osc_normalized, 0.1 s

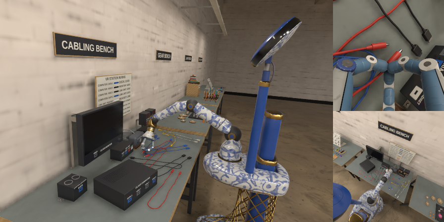R 665 91 36, 6 54 -84, 91 32 27, 1, tips 0 -10 132, 6 3 130, -8 5 133. Base. Camera 106 1380 702, 29 -93 -24, -95 -31 6

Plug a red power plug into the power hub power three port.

[-0.004, -0.011, 0.093, 0.012, -0.005, 0.000, 1.00, 0.000, 0.044, -0.037, -0.050, -0.025, -0.056, 0.050, -0.031, -0.062, 0.000, 0.000, 0.000]
